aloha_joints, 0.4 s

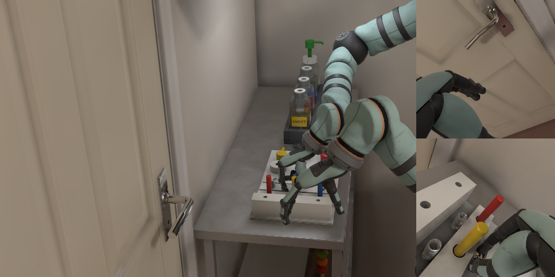R joints 57 35 -79 97 47 -86 130, 484 -66 25, 4 17 -98, 97 -26 0, 2, tips 12 29 105, 13 50 106, 6 37 57. L joints 27 27 2 115 66 -127 64, 491 293 190, 0 1 -100, -100 -9 0, 81, tips 13 10 103, 18 -89 104, 3 -89 105. Torso joints 339. Base. Camera 649 1265 828, 2 -90 -44, -100 2 -7
[0.477, 0.476, 0.028, 1.999, 1.144, -2.209, 1.124, 1.00, 0.013, 0.010, 0.103, 0.018, -0.089, 0.104, 0.003, -0.089, 0.105, 0.996, 0.602, -1.371, 1.697, 0.816, -1.495, 2.264, 0.03, 0.012, 0.029, 0.105, 0.013, 0.050, 0.106, 0.006, 0.037, 0.057, 0.339, 0.000, 0.000, 0.000]

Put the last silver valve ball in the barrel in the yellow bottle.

[0.478, 0.476, 0.028, 2.002, 1.146, -2.214, 1.127, 1.00, 0.013, 0.010, 0.103, 0.018, -0.089, 0.104, 0.003, -0.089, 0.105, 1.039, 0.695, -1.346, 1.825, 0.913, -1.573, 2.282, 0.01, 0.013, 0.033, 0.104, 0.014, 0.046, 0.104, 0.006, 0.037, 0.057, 0.339, 0.000, 0.000, 0.000]
